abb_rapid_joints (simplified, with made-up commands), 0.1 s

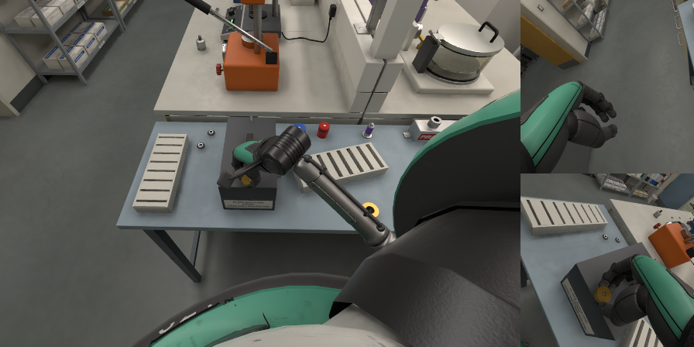R joints -12 19 -12 131 6 -78 19, 372 -170 136, -1 1 -100, 100 7 0, 18, tips 11 30 123, 25 64 125, 7 63 125, -10 43 56, -22 42 51. L joints -10 36 37 127 49 -92 -3, 363 429 277, 1 1 -100, -100 0 -1, 9, tips 14 -35 124, 23 -59 126, 6 -59 125, -10 -41 66, -21 -40 59. Torso joints 440. Base. Head -29 54. Camera 65 -35 629, 51 -28 -81, -48 -88 0
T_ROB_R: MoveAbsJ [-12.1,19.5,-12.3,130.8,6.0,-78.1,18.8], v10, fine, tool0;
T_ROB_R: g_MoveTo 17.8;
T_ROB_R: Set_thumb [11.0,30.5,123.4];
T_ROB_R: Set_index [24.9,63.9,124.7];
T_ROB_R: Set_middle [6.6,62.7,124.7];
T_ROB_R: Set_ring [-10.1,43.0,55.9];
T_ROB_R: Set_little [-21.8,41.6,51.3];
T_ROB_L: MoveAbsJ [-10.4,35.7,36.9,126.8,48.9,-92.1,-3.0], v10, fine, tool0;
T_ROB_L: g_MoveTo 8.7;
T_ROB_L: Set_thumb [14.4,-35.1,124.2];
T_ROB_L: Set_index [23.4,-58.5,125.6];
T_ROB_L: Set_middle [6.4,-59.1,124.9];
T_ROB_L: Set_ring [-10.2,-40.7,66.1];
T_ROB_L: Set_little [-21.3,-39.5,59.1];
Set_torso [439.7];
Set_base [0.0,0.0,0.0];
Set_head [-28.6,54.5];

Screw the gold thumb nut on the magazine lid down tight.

T_ROB_R: MoveAbsJ [-12.1,19.4,-12.4,130.8,5.7,-78.3,19.0], v20, fine, tool0;
T_ROB_R: g_MoveTo 2.8;
T_ROB_R: Set_thumb [24.7,59.3,111.4];
T_ROB_R: Set_index [21.5,48.7,118.8];
T_ROB_R: Set_middle [5.4,46.0,116.3];
T_ROB_R: Set_ring [-10.4,42.5,56.0];
T_ROB_R: Set_little [-21.2,40.8,51.9];
T_ROB_L: MoveAbsJ [-10.4,35.7,37.0,126.8,48.9,-92.1,-3.0], v10, fine, tool0;
T_ROB_L: g_MoveTo 8.4;
T_ROB_L: Set_middle [7.2,-59.1,125.0];
T_ROB_L: Set_ring [-10.3,-40.9,65.7];
T_ROB_L: Set_little [-21.0,-39.6,59.1];
Set_base [0.0,0.1,0.0];
